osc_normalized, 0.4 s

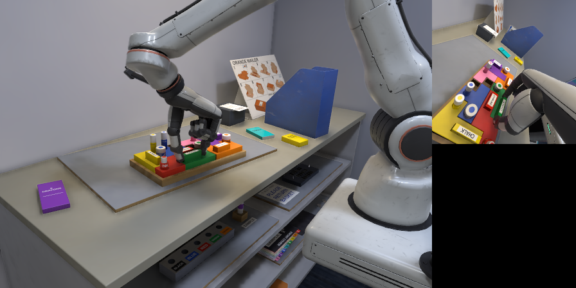R 528 121 819, 0 1 -100, -21 -98 -1, 35, tips 21 29 177, 21 104 178, 9 64 89, -14 60 80, -31 60 72. Base. Camera 13 748 1158, 53 -76 -36, -81 -58 3

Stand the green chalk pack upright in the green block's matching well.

[0.000, 0.000, 0.000, 0.000, 0.000, 0.000, 0.31, -0.001, -0.077, 0.001, -0.002, 0.076, 0.001, 0.000, -0.003, 0.040, 0.004, 0.002, 0.027, 0.003, -0.012, 0.032, 0.000, 0.000, 0.000]
